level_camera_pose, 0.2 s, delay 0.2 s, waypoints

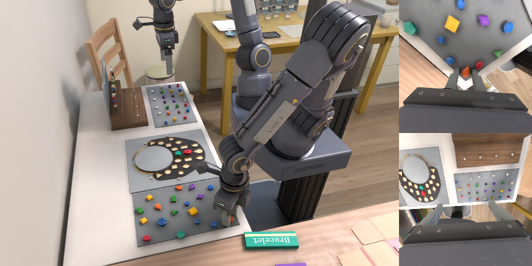R -117 463 1012, 0 100 0, -26 0 97, 110. L 84 677 515, 0 100 0, 53 0 85, 31. Camera 1497, 0 61 79, 100 0 0
R471616503500600500474500597110 L521669379500600500553500585031

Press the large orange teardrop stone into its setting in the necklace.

R471616503500600500475500597110 L521669379500600499552501586000
